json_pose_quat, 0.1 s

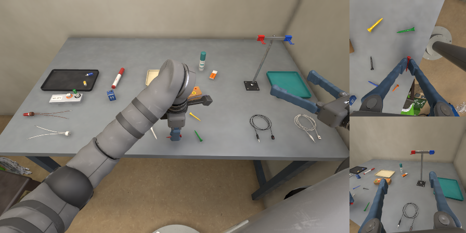R 333 -525 219, 98 -3 -21, -2 -100 6, 124. L 407 -174 49, 0 0 -100, -94 34 0, 3. Camera 107 -38 588, 55 -25 -80, -41 -91 0
{"right": {"position": [0.333, -0.525, 0.219], "rotation": [0.028, 0.779, 0.010, 0.627], "gripper": 0.124}, "left": {"position": [0.407, -0.174, 0.049], "rotation": [0.001, -0.573, 0.820, 0.000], "gripper": 0.003}}

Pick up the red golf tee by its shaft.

{"left": {"position": [0.405, -0.173, 0.049], "rotation": [0.001, -0.622, 0.783, 0.000], "gripper": 0.000}}
